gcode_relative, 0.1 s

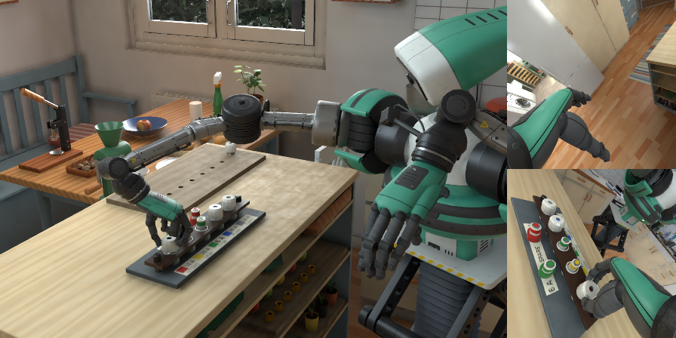R 463 -439 73, -1 -1 -100, -84 55 0, 31, tips 15 24 124, 24 69 125, 6 70 125, -10 42 56, -22 42 51. L 443 171 298, 0 0 -100, -100 0 0, 96, tips 15 12 123, 21 -106 124, 4 -106 125, -13 -107 122, -28 -104 102. Base. Camera 1086 639 747, -59 -72 -38, -77 64 -2

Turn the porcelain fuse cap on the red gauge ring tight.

T1 G91 G1 X0.0 Y0.0 Z0.0 A-0.2 B0.0 C-11.3 S15.8
